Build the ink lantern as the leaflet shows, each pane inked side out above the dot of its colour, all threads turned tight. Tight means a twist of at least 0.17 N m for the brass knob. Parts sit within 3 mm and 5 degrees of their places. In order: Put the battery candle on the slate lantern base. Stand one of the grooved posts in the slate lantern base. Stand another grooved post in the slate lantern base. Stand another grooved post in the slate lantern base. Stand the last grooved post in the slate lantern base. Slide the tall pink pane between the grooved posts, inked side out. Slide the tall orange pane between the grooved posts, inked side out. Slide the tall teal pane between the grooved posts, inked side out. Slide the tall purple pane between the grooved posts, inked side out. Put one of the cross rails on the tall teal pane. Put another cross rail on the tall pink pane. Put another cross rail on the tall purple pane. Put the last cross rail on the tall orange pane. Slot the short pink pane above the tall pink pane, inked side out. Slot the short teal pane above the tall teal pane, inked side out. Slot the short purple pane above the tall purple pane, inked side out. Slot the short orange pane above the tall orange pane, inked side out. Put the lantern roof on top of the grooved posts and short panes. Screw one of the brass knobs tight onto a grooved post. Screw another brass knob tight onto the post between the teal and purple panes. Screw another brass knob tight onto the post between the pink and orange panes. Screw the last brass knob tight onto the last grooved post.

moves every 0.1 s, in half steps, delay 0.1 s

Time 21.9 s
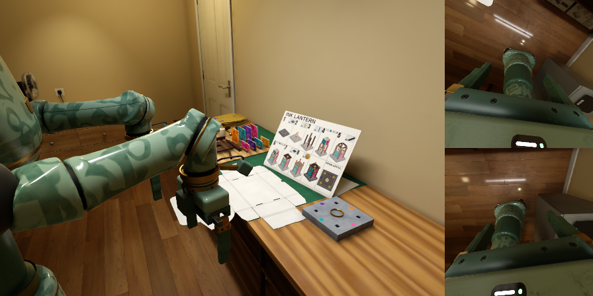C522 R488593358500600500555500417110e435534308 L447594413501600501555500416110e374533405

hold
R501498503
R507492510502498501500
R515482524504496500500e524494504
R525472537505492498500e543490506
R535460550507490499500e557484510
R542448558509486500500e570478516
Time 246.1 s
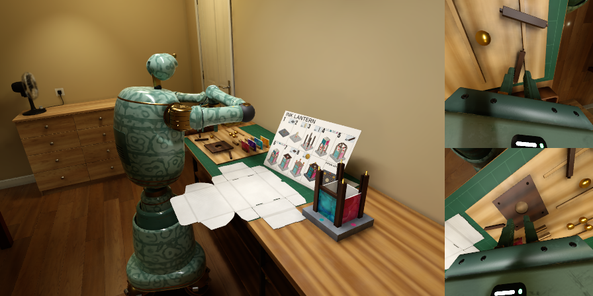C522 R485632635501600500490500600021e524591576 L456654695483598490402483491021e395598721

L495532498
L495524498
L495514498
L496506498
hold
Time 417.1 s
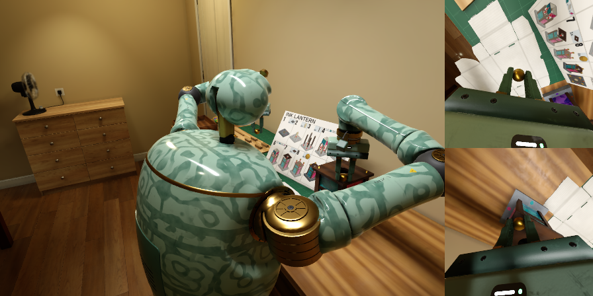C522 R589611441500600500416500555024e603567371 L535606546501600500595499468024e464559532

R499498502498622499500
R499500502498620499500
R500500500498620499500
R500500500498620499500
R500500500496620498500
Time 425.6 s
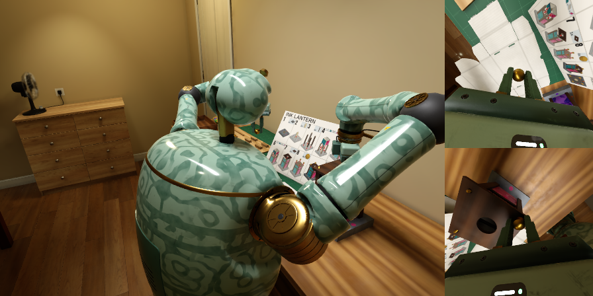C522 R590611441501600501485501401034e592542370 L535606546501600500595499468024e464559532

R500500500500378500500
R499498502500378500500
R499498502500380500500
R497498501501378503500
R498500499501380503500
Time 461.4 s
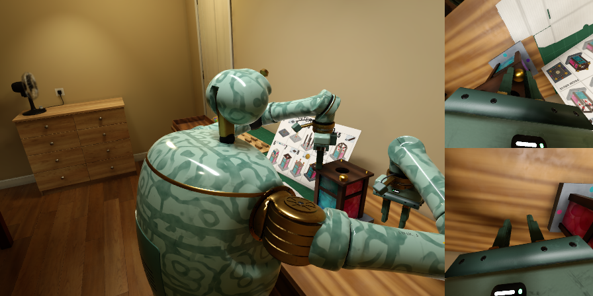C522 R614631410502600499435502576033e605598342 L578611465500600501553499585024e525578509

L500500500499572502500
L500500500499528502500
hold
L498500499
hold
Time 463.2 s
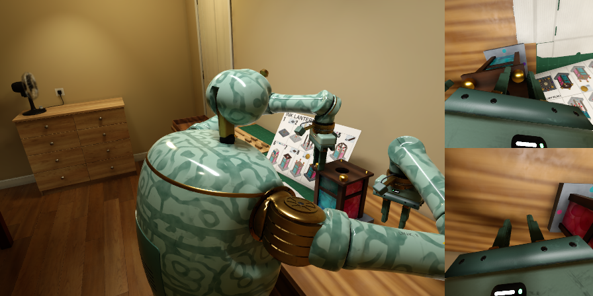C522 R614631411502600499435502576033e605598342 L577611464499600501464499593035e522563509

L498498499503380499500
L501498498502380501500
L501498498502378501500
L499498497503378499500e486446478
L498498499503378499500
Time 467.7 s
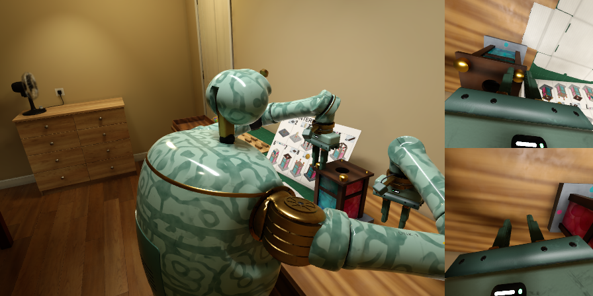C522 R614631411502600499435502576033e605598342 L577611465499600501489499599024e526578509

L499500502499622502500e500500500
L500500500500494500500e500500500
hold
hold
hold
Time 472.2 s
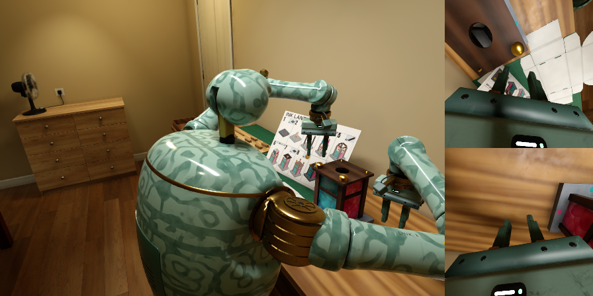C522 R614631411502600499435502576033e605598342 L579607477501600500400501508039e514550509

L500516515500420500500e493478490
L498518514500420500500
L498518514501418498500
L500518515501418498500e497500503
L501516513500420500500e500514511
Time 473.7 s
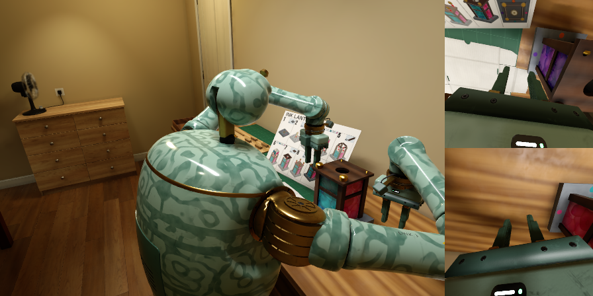C522 R614631411502600499435502576033e605598342 L580621488502600499538499408039e512552512

L499500502500490500500
hold
hold
hold
B496504500
B488510500
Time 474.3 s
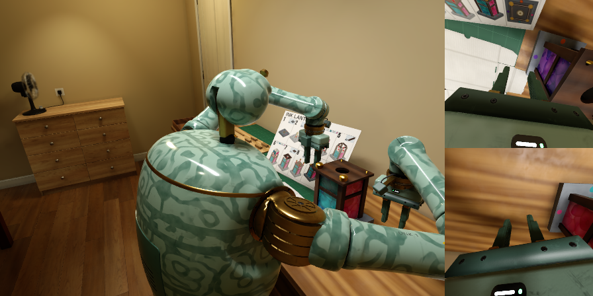C522 R614631411502600499435502576033e604598342 L580621489502600499542499409039e511551512

B479517500
B472524500
B466529500
B461533500
B458536500
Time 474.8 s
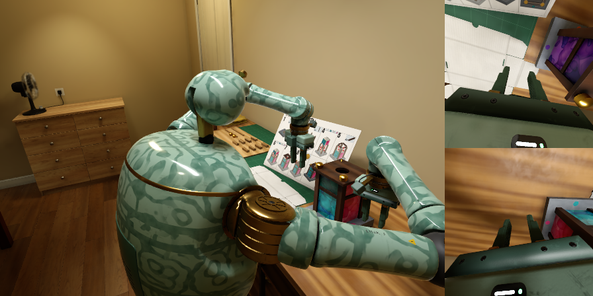C522 R596631414502600499435502576033e584598346 L562621492502600499542499409039e491551516

B458536500
B459535500
B462532500
B467527500
B474522500
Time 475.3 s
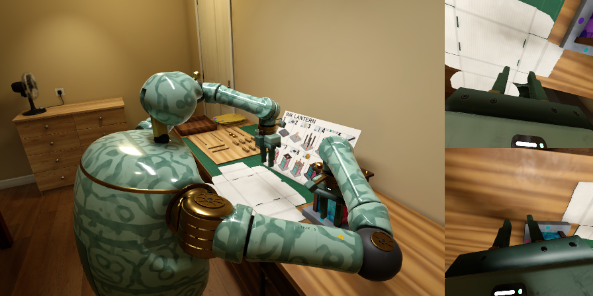C522 R568631418502600499435502576033e557598350 L534621496502600499542498409039e464551520

B482515500
B491508500
B498505500
B501509500
B502517500
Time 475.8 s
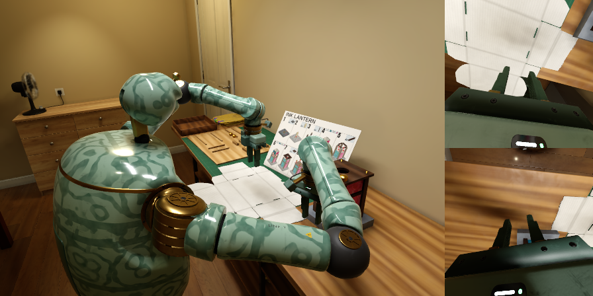C522 R560631420502600499435502576033e550598353 L526621498502600499542499409039e457551523

B503526499
B504534499
B505541500
B506547500
B506554499
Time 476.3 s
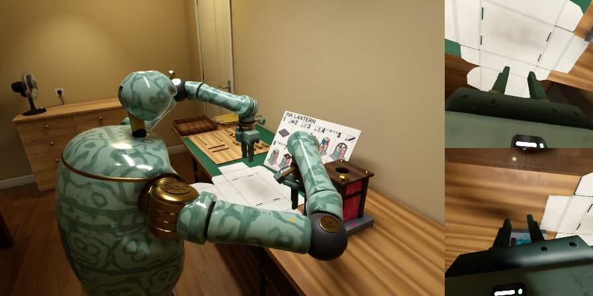C522 R553631436502600499435502576033e542598370 L519621514502600500542499409039e450551540

B507560499
B507564499
B507567500
B507570500
B508572499
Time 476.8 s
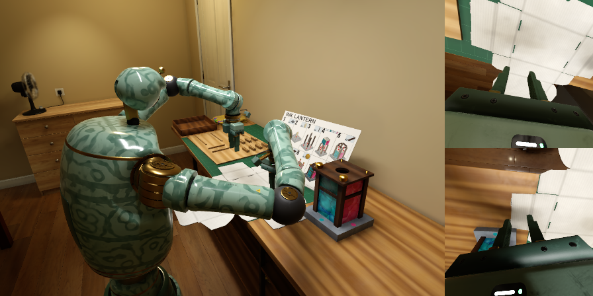C522 R539631466502600499435502576033e528598402 L505621544502600500542499409039e436551572

B508571499
B508571499
B508569499
B507566500
B507562500
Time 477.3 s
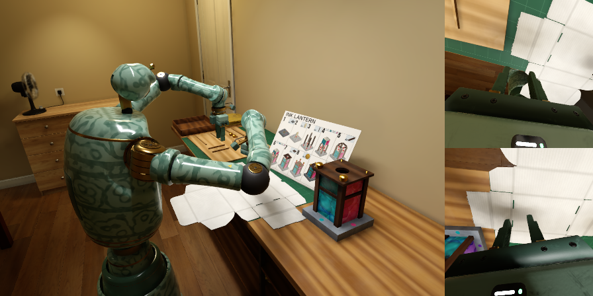C522 R522631504502600499436502577033e513598435 L489621582502600499542498409039e421551606

B506558499
B506552499
B505546500
B504539500
B503531500
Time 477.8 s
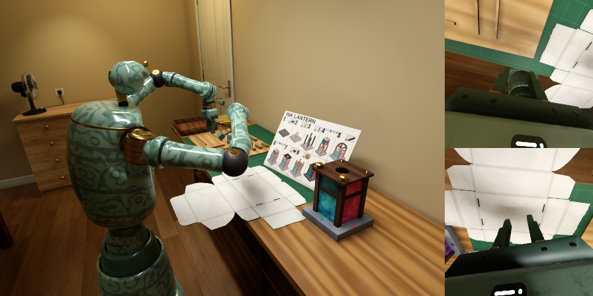C522 R512631526502600499436502577033e502598459 L479621604502600499542498409039e410551630

B503523500
B502514500
B501506500
B501502500
B502502500
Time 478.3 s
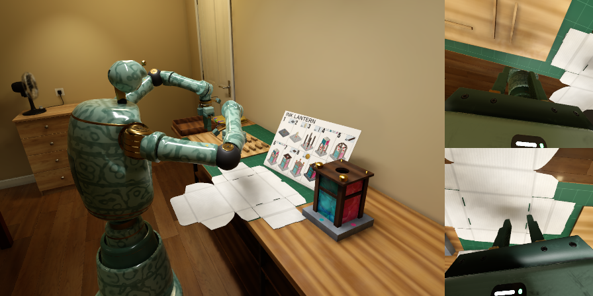C522 R508631534502600499436502577033e499598466 L475621612502600499542499409039e407551637

B504504500
B507506500
B509507500
B510509500
B512511500
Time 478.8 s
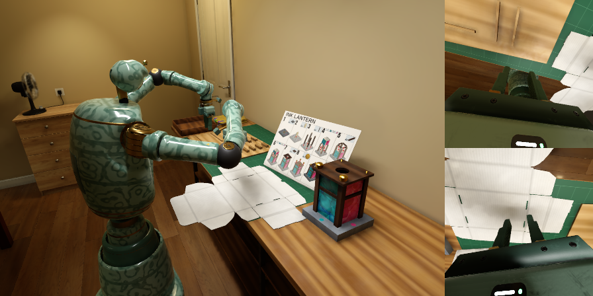C522 R510631538502600499436502577033e501598471 L477621616502600499542499409039e409551642

B513512500
B515513500
B517515500
B518517500
B519518500
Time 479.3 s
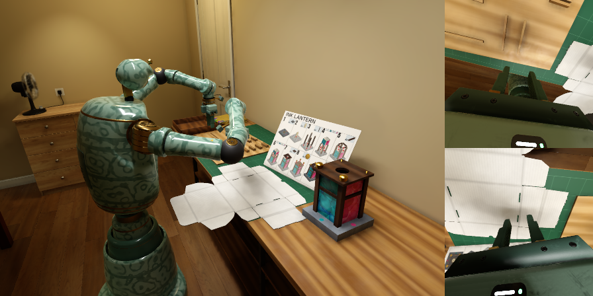C522 R513631550502600499436502577033e504598481 L480621628502600499542499409039e412551652

B520518500
B522519500
B523520500
B523521500
B523522500
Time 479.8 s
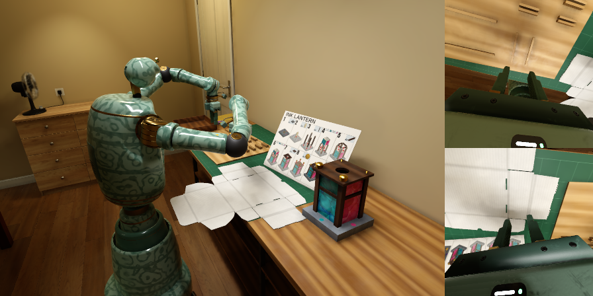C522 R518631563502600499436502577033e509598496 L484621641502600499542499409039e417551667

B523522500
B524522500
B524521500
B524521500
B524522500
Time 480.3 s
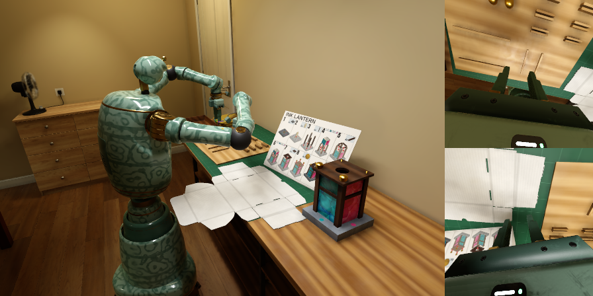C522 R523631579502600499436502577033e514598513 L490621657502600499542499409039e422551683

B523521500
B522520500
B522520500
B521519500
B520518500
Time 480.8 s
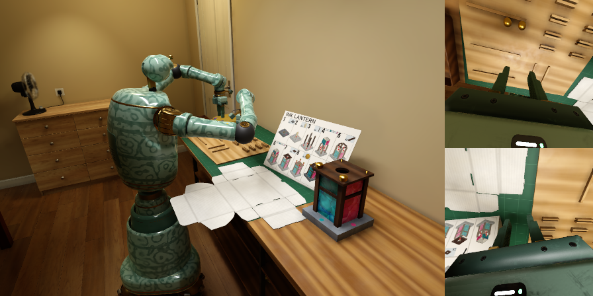C522 R528631595502600499436502577033e519598528 L494621673502600499542499409039e427551699

B519517500
B517516500
B516515500
B514513500
B512511500
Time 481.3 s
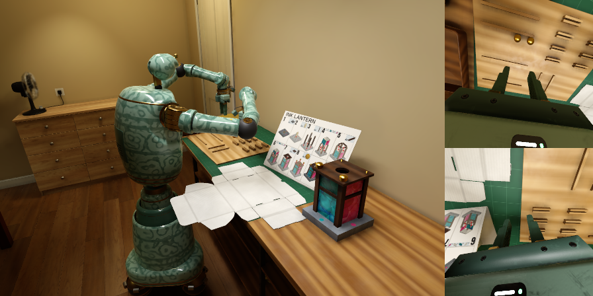C522 R532631608502600499436502577033e522598540 L498621686502600499542498409039e431551710

B511510500
B510509500
B508507501
B505505500
B503503500
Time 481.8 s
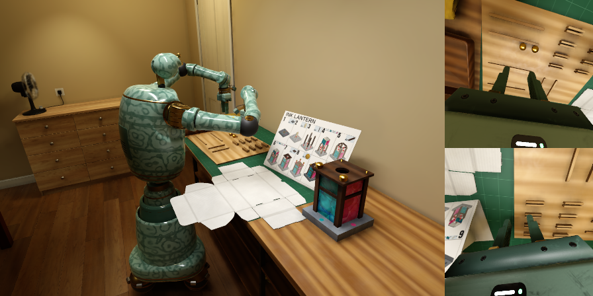C522 R534631614502600499436502577033e524598546 L500621692502600499542498409039e432551716

hold
hold
hold
hold
L507532499
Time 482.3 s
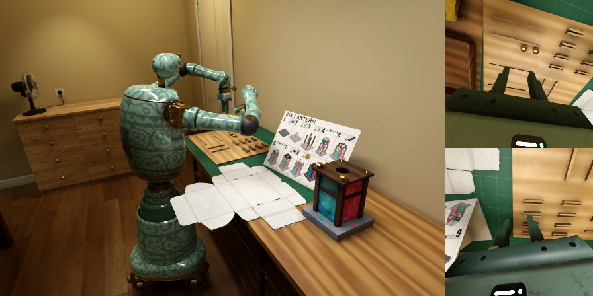C522 R534631614502600499436502577033e524598546 L501622693502600499542499409039e433551717

L516566498
L523588497
L525592498
L521586498
L518574499
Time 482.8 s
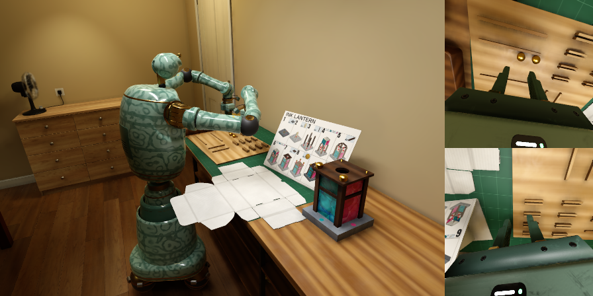C522 R534631614502600499436502577033e524598546 L506642692501600499542499409039e441564716

L513554499
L510534498
L503516497
L500504500
hold
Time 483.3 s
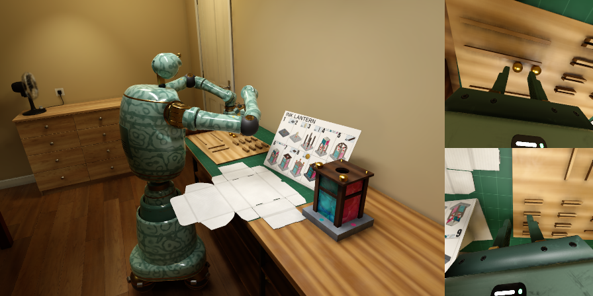C522 R534631614502600499436502577033e524598546 L508651692502600499542499409039e444570715

hold
L499514502
L498528504
L497536501502500501500e506514496
L497534501e507512494
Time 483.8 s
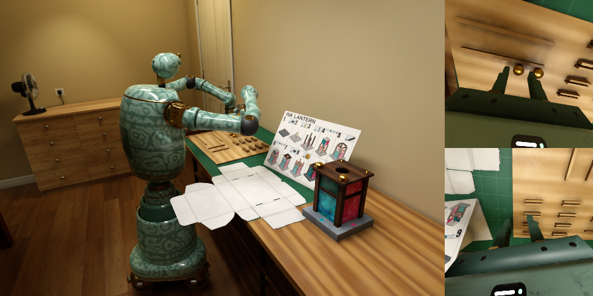C522 R534631614502600499436502577033e524598546 L508657693502600500542499409039e444573715

L498526499
L500516500
hold
hold
L498498499501500498461
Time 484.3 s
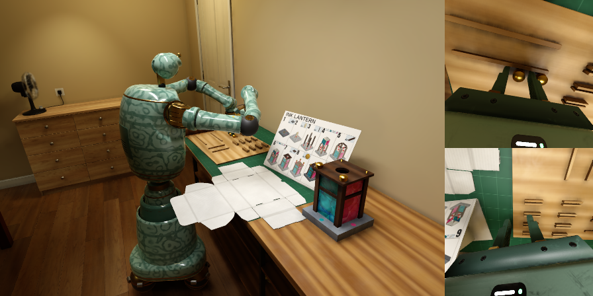C522 R534631614502600499436502577033e524598546 L508660693501600500542500409039e445575714

hold
hold
L500500500
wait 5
L501500498
hold
hold
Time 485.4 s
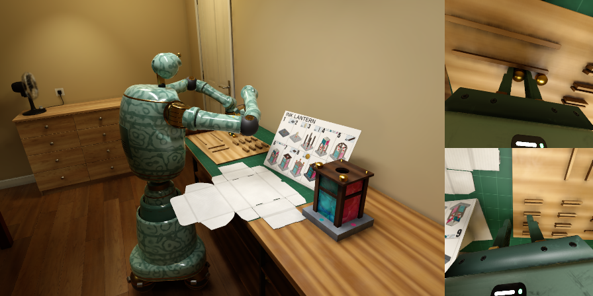C522 R534631614502600499436502577033e524598546 L508660693502600501542500409024e445575714

hold
R488510536 L493472516500490500500
R476520573 L486442536500480500500
R468526597 L477422557497468501500e456464535
R467528604 L470418572497458501500e448464538
R466530605 L467414579499452502500e445462535
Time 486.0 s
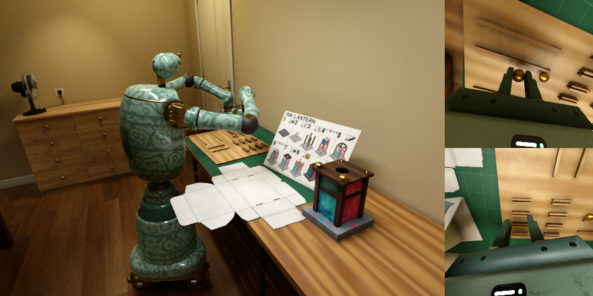C522 R529636630502600499436502577033e525601564 L505648701502600500557498418024e437567721

R466530605 L467412584499450502500e444468532
R465530607503500499500 L466412586499448502500e446470528
R465528607 L466414586499448502500e452480525
R466528605 L467414584501450503500e458478516
R466528605503502499500 L466414586501450503500e461482513
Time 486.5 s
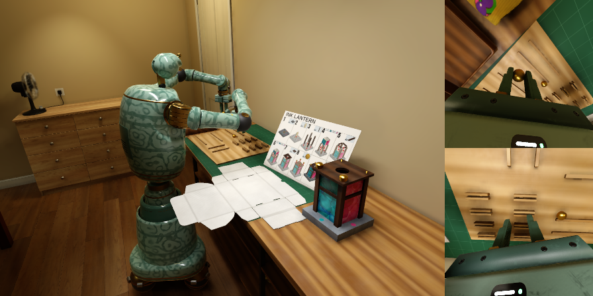C522 R521644658501600498436502577033e516606591 L496626724502600499588498453024e423560728

R467526599 L468418582501452503500e471482507
R469526589 L469426574499456502500e483484503
R479520567 L477442556501466503500e490494502
R488510543 L486460536502478501500
R493504521 L493480516502488501500
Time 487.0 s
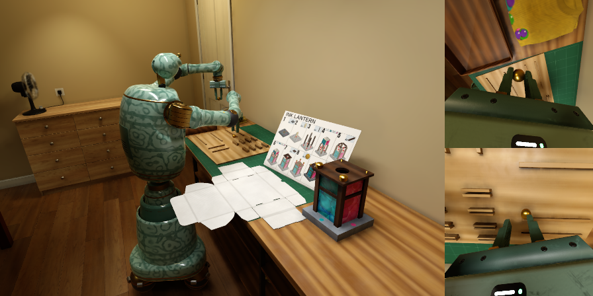C522 R513651681501600498436502577033e503606611 L489607743501600499599499490024e418557729

hold
R500498500503500499500
hold
hold
R496514498500500500506
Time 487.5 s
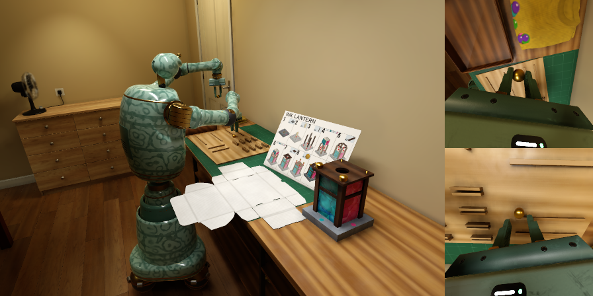C522 R513651682502600500436501577033e502606611 L489606744500600499600499492024e418557729

R493530497
R493538497498498499500
R497536497
R496528498
R498518499
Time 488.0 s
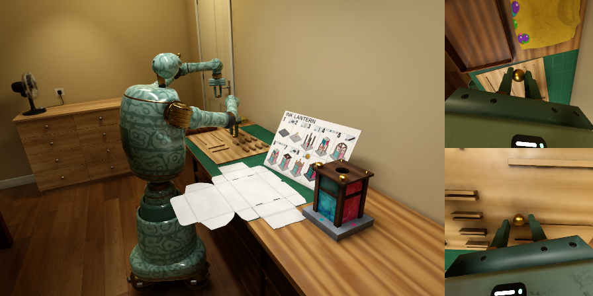C522 R512660682502600499436502577039e501611611 L489606744500600499600499491024e418557729

R500508500
hold
R498500499
R498500499500500500461
hold
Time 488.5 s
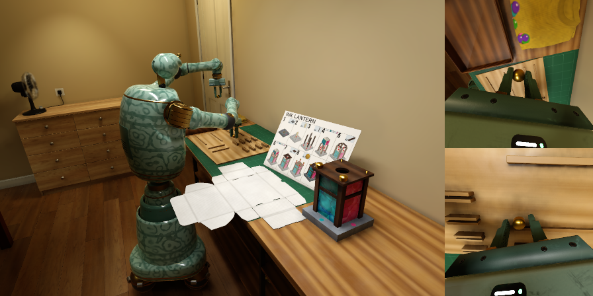C522 R512661682502600499436502577039e500612611 L489606744500600499600499491024e418557729

hold
hold
L498498499
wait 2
R506468492500492500500
R514438482502484501500
R524416471502472501500
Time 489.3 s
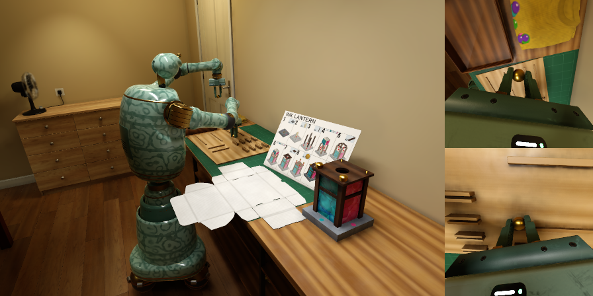C522 R513657681502600499433502574024e503610609 L488606744500600499600499491024e418557729

R531408465500464500500
R535402461499458502500
R537400457499456502500
R538400458499456502500
R538398458500456500500e531424470
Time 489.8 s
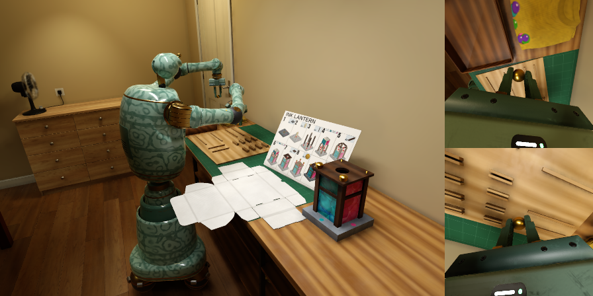C522 R521632671502600501411501546024e513597601 L489606744500600499600499491024e418557729

R538398458500456500500e529412465
R537398457500456500500e524410467
R536406459499458502500e514420473
R533416464499462502500e506426476
R523436473500472500500e502444481
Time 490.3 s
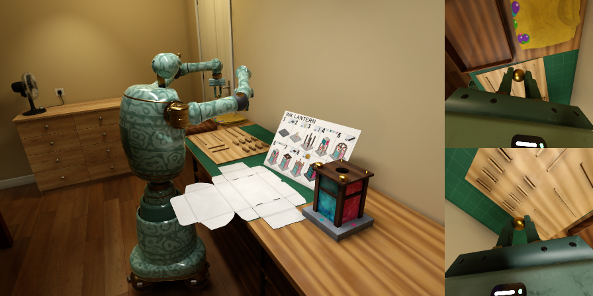C522 R532605660500600501400500505024e518576593 L489606744500600499600499491024e418557729

R513458482500484500500e499464487
R506480492500492500500e499482497
hold
hold
hold
